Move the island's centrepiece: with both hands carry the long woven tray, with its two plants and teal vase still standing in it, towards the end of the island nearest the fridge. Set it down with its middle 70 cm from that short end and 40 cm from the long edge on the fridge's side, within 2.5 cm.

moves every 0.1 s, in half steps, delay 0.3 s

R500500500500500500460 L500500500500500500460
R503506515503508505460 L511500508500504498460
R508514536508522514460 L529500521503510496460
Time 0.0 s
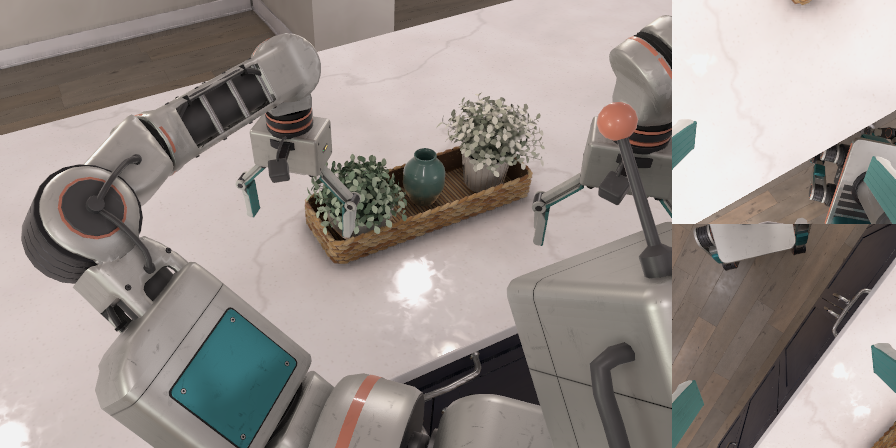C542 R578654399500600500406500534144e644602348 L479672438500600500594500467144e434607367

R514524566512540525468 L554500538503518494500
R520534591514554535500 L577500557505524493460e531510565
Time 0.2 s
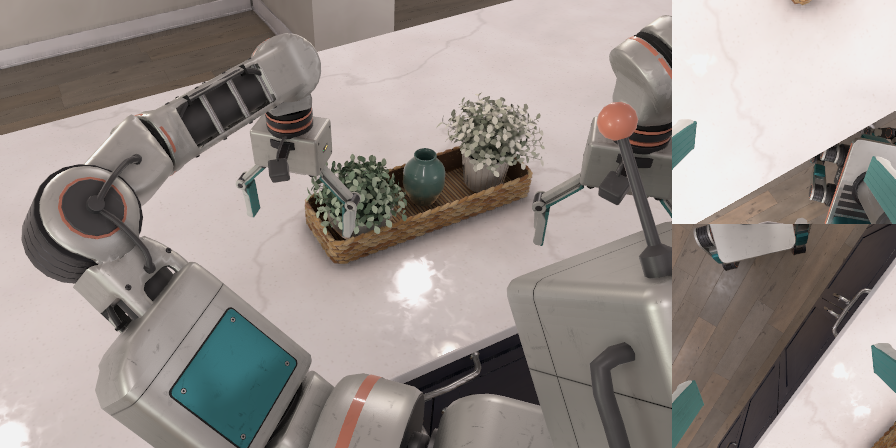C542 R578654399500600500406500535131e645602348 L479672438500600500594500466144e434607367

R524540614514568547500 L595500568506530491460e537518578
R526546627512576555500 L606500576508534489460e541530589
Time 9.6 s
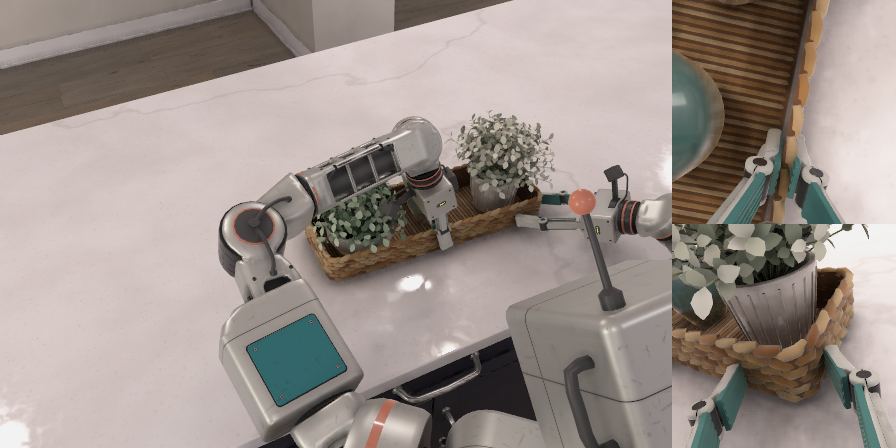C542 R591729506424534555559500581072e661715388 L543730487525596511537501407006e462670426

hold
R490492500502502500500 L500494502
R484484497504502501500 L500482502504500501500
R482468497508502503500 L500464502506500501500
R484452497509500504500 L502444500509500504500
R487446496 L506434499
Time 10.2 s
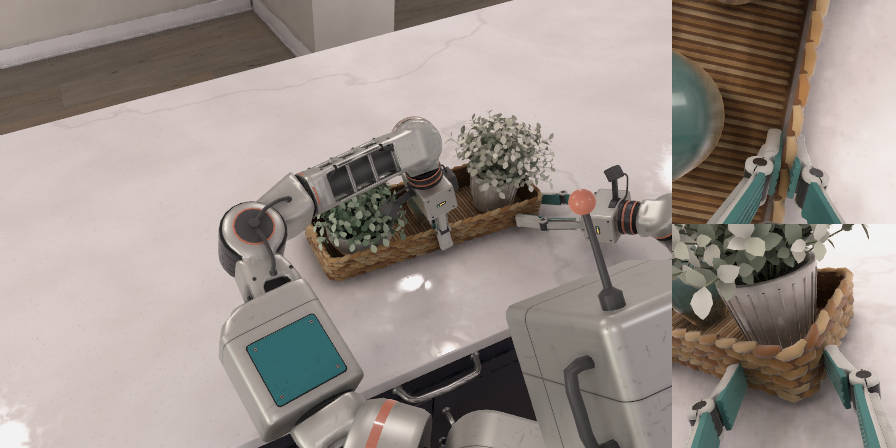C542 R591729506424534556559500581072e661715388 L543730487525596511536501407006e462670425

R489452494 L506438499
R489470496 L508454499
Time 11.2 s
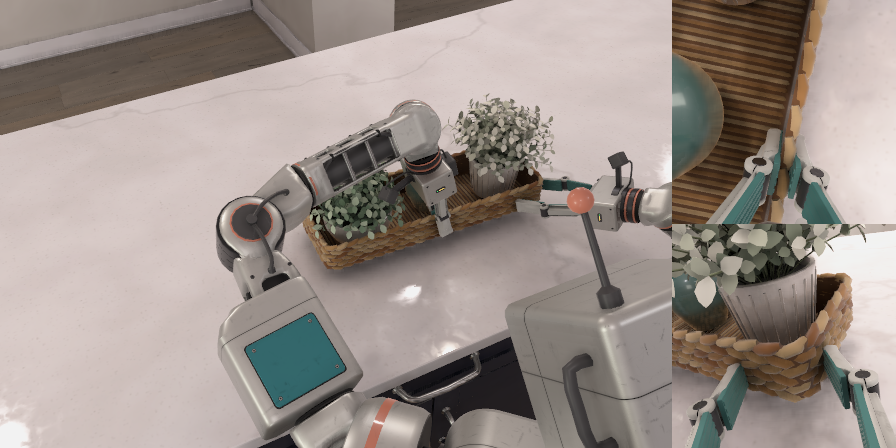C542 R590719506424531557560499580071e663712388 L542721487526596512537502407006e462666424

R444496463504498499500 L463482467
R429496453 L447482454508500503500
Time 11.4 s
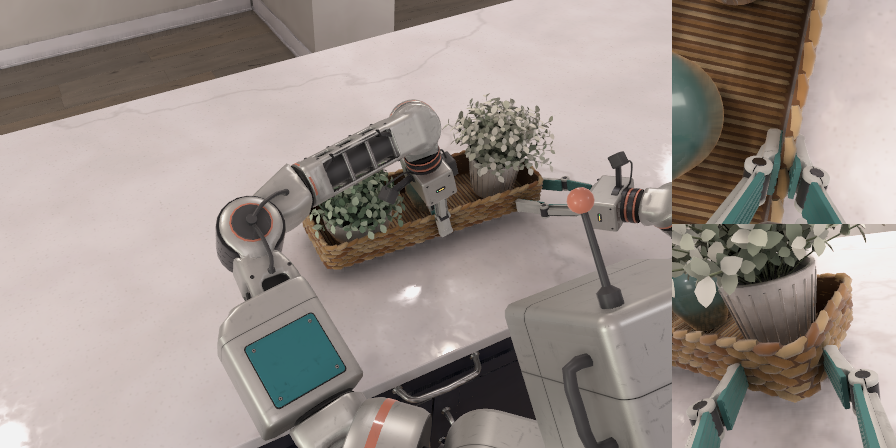C542 R590720506424531557560499580071e663712388 L542721487525596512537502407006e461666423

R417496442502496500500 L435480443
R403496431 L420480435506500503500
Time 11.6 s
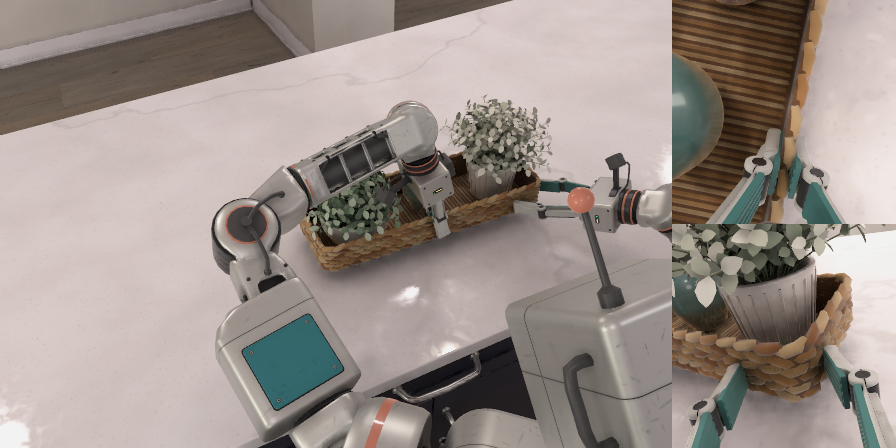C542 R587719504424531557560499580071e664713387 L539721485526596513537502407007e457667422

R392496423502496498500 L410480427505498505500e412522435
R385496416502494498500 L403480421e409536431
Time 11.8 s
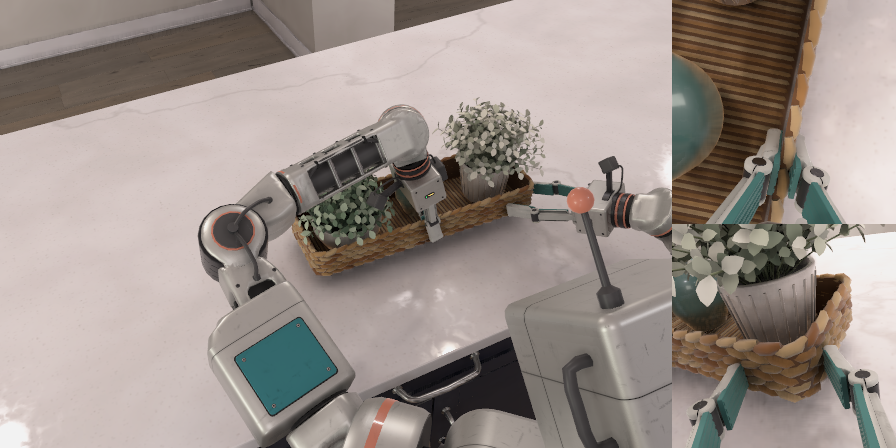C542 R582719501424530557560498580071e666714387 L534721481525596513538503407007e451668418

R382496413 L399482417
R380498413502494498490 L397482416506500503500
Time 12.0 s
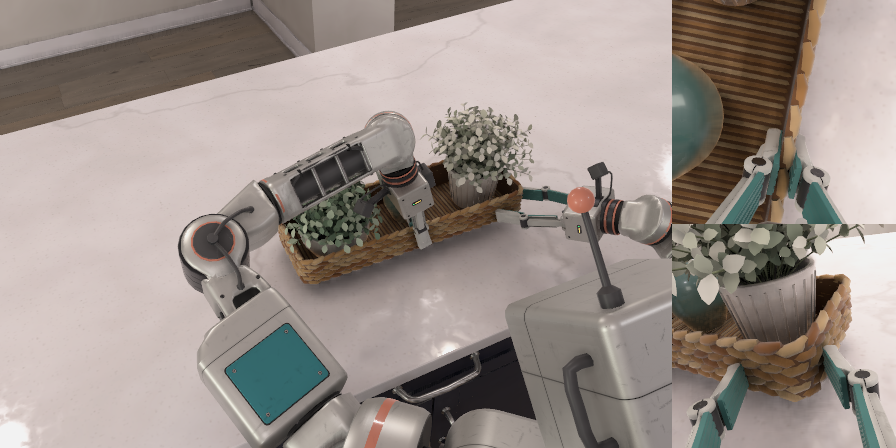C542 R575719496424530557560499580070e667713386 L527720476525596513538502408007e444670413

R380498411502494498500 L395484416506500503500
R380498411502494498500 L395486416
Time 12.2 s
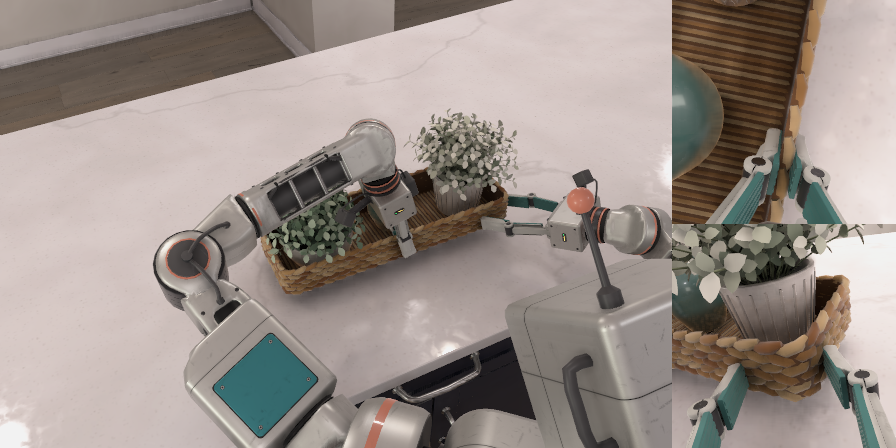C542 R566719490423530557559499581070e668712387 L519720470525596513539502408007e436674407

R380502411502494498500 L397486418507500505500
R380502413502494500500 L397488418507500505500
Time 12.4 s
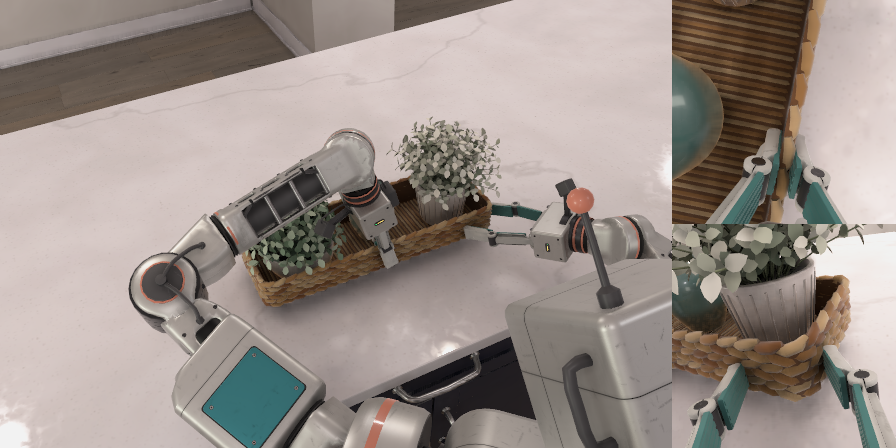C542 R557718483423530556559498581070e666709387 L510720463525596513540502408008e429679400

R380502411502492500500 L397490418507498505500
R394502422 L411490429
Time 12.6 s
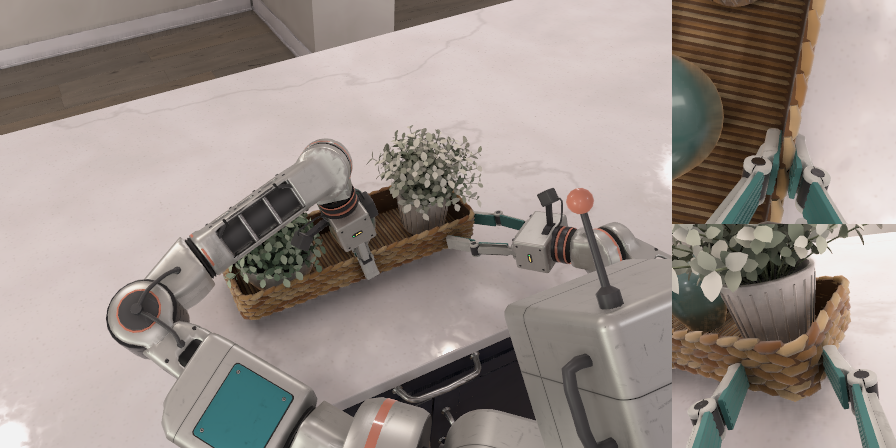C542 R548718477423530556558498581069e664708388 L501720456525596513540502408008e423686394

R421500441 L436490450
R445502457 L459490468
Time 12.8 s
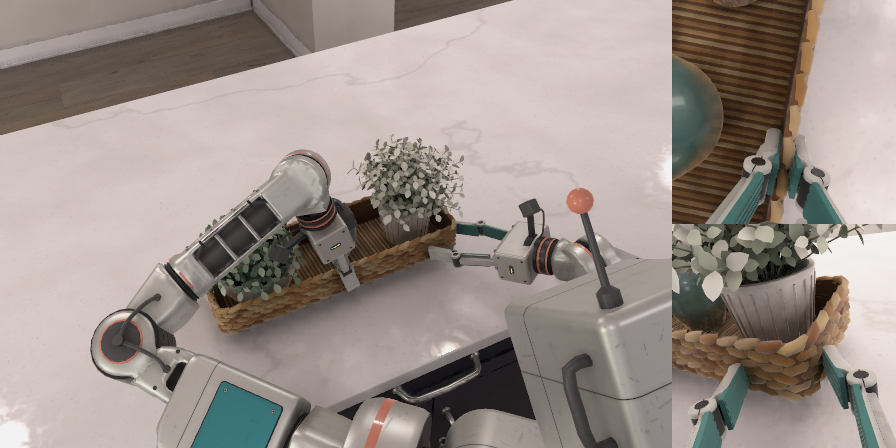C542 R539719471422530555558498582069e660709389 L492720449524596513541502409008e418695388

R459500466 L474490477
R463500469 L477488480e493518484
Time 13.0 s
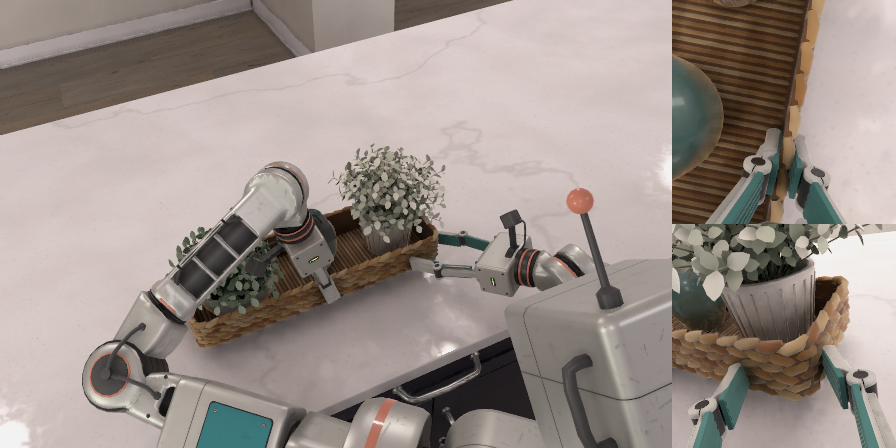C542 R531719465422530555557498582068e656711390 L484720443524596514542502409008e416703384

R463498471502496498490 L477488480e491512480
R463500471 L479488480e490504476
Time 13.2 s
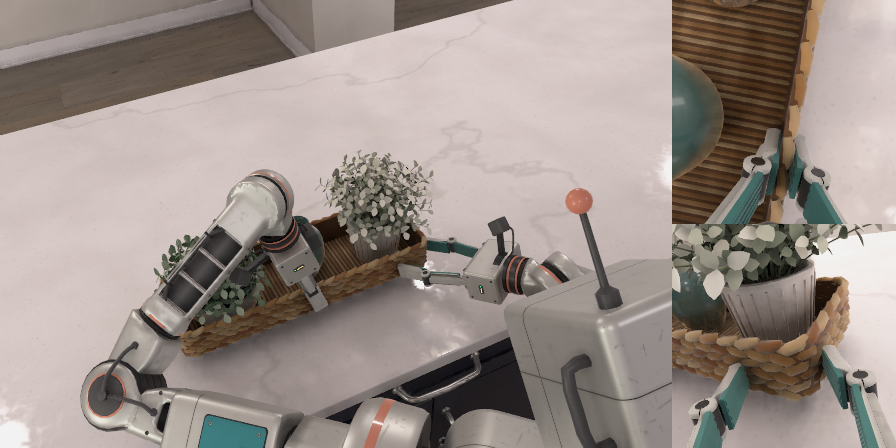C542 R528719463422530554557498582068e654711390 L481720441524596513542502409008e416706383

R463500471 L479490480506500503500e487496469
R459500468502494500500e480498500 L476490477e487490459
